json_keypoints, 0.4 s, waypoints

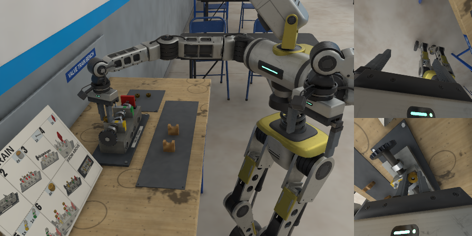R 599 -342 128, 0 0 -100, 58 -81 0, 23. L 257 311 292, 0 0 -100, 0 -100 0, 110. Base. Camera 833 748 745, -38 -77 -50, -89 46 -4
{"right": {"points": [598.6, -342.4, 248.0, 586.0, -324.6, 128.0, 611.3, -359.8, 128.0]}, "left": {"points": [257.2, 311.1, 411.6, 257.2, 246.1, 291.6, 257.2, 376.1, 291.6]}, "base": [0.0, 0.0, 0.000]}

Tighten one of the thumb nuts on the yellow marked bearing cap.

{"right": {"points": [598.7, -342.3, 248.0, 577.0, -326.6, 128.0, 620.3, -357.8, 128.0]}, "left": {"points": [257.2, 310.8, 411.8, 257.4, 245.8, 291.8, 257.3, 375.8, 291.8]}, "base": [-0.3, 0.0, 0.000]}
